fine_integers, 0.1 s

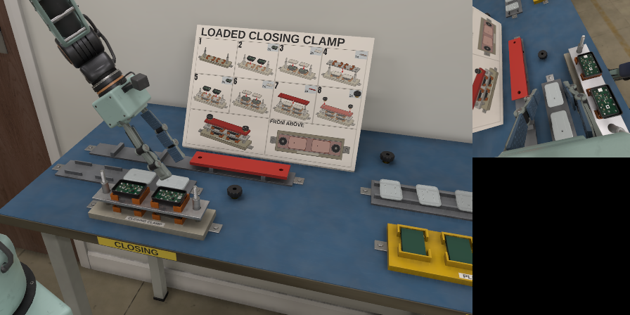R 462 95 69, 19 -53 -83, -94 -34 0, 58. Base. Camera -45 -455 549, 68 50 -54, 59 -81 0
46219,9483,6884,22253,-15601,6811,5838,0,0,0

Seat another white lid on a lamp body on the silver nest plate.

46110,9459,6700,22259,-15618,6819,5839,8,-9,0
